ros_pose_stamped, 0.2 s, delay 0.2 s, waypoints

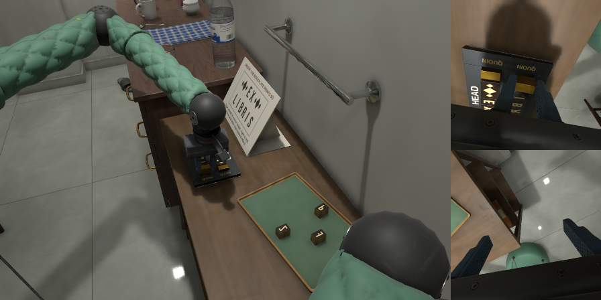R 870 -175 219, 0 0 -100, 0 -100 0, 110. L 641 378 51, -13 14 -98, -95 -29 9, 29. Camera 741 -351 711, -4 77 -64, 100 0 -7
right_pose: {position: {x: 0.8696, y: -0.1750, z: 0.2189}, orientation: {x: 1.000, y: 0.000, z: -0.001, w: 0.001}}
right_gripper: {position: 0.1100}
left_pose: {position: {x: 0.6409, y: 0.3784, z: 0.0511}, orientation: {x: -0.797, y: 0.596, z: 0.095, w: 0.016}}
left_gripper: {position: 0.0289}

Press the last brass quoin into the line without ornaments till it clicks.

right_pose: {position: {x: 0.8693, y: -0.1752, z: 0.2189}, orientation: {x: 1.000, y: 0.000, z: 0.000, w: 0.001}}
left_pose: {position: {x: 0.6410, y: 0.3823, z: 0.0391}, orientation: {x: -0.797, y: 0.596, z: 0.095, w: 0.016}}
left_gripper: {position: 0.0149}
